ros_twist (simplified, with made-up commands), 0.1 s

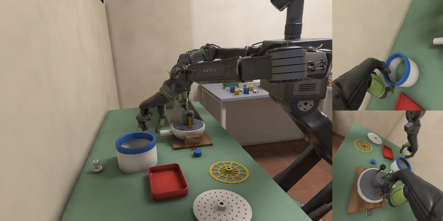R 497 20 153, 0 1 -100, 32 95 1, 17, tips 15 31 124, 24 63 125, 5 62 125, -10 42 56, -22 41 51. L 634 288 153, 16 19 -97, -91 40 -7, 35, tips 15 -22 124, 24 -72 125, 6 -71 126, -10 -40 66, -22 -39 60. Base. Camera 535 1030 457, 5 -95 -31, -100 -3 -7

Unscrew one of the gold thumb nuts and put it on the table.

right_twist: {linear: {x: 0.007, y: -0.012, z: 0.007}, angular: {x: 0.00, y: 0.00, z: 0.00}}
right_gripper: {position: 0.002}
right_thumb: {thumb_x: 0.000, thumb_y: 0.000, thumb_z: 0.000}
right_index: {index_x: 0.000, index_y: 0.000, index_z: 0.000}
right_middle: {middle_x: 0.000, middle_y: 0.000, middle_z: 0.000}
right_ring: {ring_x: 0.000, ring_y: 0.000, ring_z: 0.000}
right_little: {little_x: 0.000, little_y: 0.000, little_z: 0.000}
left_twist: {linear: {x: 0.000, y: 0.000, z: 0.000}, angular: {x: 0.00, y: 0.00, z: 0.00}}
left_gripper: {position: 0.035}
left_thumb: {thumb_x: 0.000, thumb_y: 0.000, thumb_z: 0.000}
left_index: {index_x: 0.000, index_y: 0.000, index_z: 0.000}
left_middle: {middle_x: 0.000, middle_y: 0.000, middle_z: 0.000}
left_ring: {ring_x: 0.000, ring_y: 0.000, ring_z: 0.000}
left_little: {little_x: 0.000, little_y: 0.000, little_z: 0.000}
cmd_vel: {linear: {x: 0.000, y: 0.000}, angular: {z: 0.00}}
